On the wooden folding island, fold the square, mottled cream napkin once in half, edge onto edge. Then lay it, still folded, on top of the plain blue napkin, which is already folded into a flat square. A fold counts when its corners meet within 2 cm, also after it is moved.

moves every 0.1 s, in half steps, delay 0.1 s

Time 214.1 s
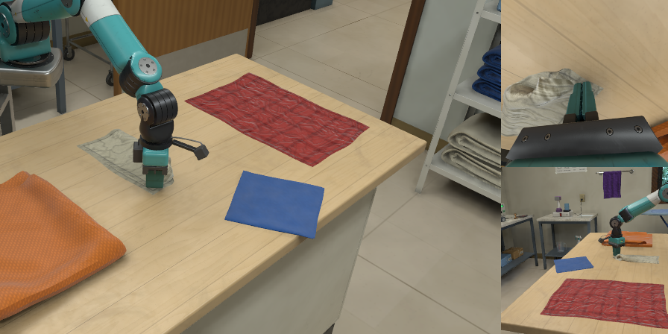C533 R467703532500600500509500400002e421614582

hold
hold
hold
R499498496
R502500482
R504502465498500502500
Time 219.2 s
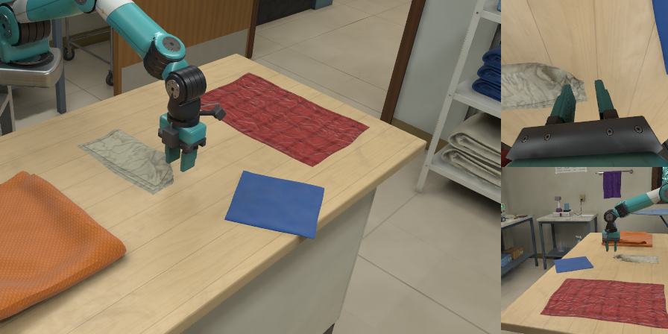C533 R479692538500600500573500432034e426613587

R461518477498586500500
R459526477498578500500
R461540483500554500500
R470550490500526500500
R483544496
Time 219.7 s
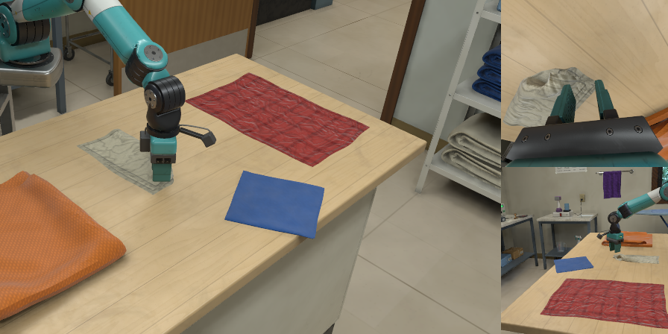C533 R470697533500600500513500401034e421612583

R494524499500502500500
R498510500
R500504500
hold
hold
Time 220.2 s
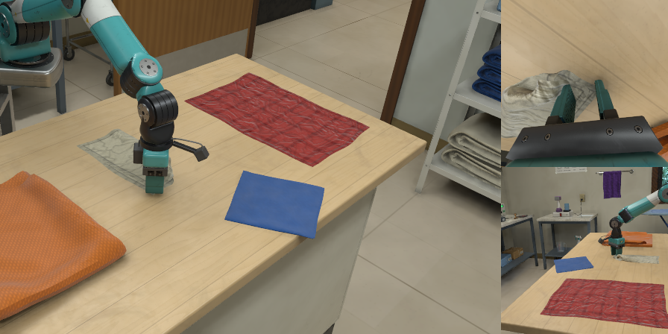C533 R467704532500600500508500400034e422614581

R500500500500500500466
hold
hold
hold
hold
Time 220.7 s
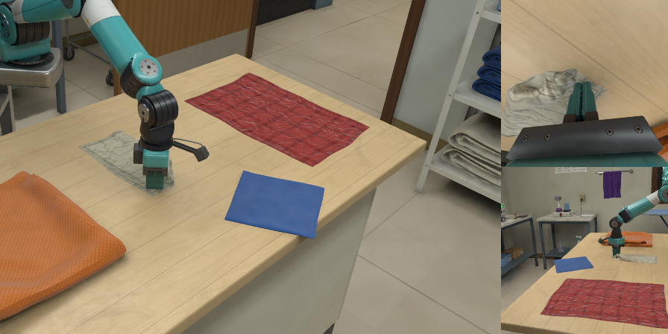C533 R467704532500600500508500400002e422614581

hold
R494488503
R488476504
R482462504
R483458506
R480446515
R479434525
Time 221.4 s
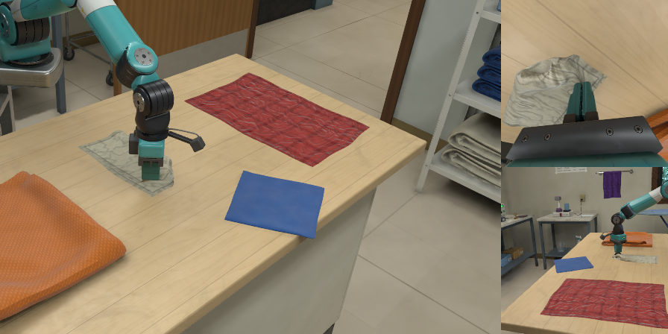C533 R464697533500600500509500400002e419609583

R476424531
R476420535
R477420537
R481422539
R490422546
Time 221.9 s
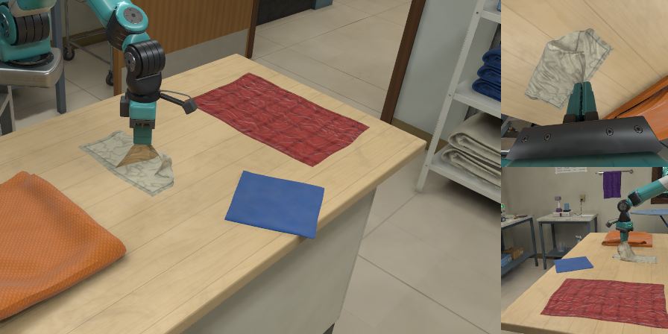C533 R458678541500600500508500400002e411594593

R502428550
R517432556
R533446554
R554478545
R566512530
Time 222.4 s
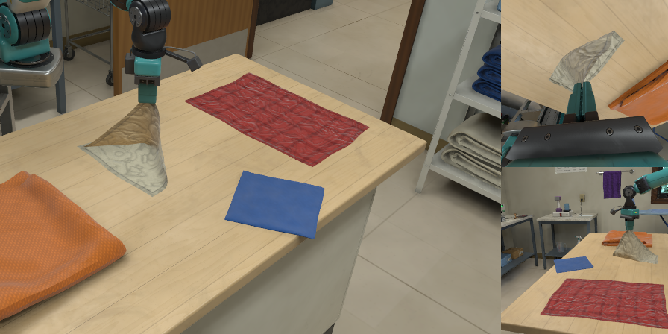C533 R461660554500600500509500400002e406585604

R563534516
R547536508
R525524503
hold
hold
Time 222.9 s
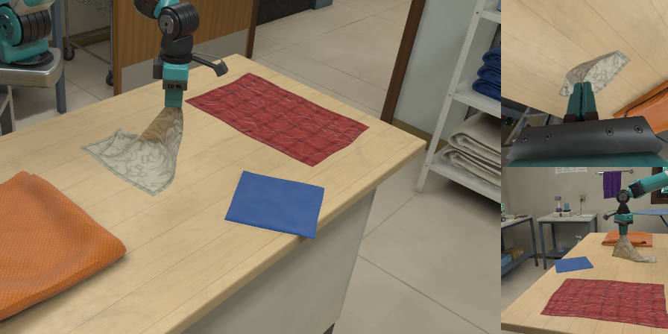C533 R474666559499600500508500400002e415591603

hold
hold
hold
hold
hold
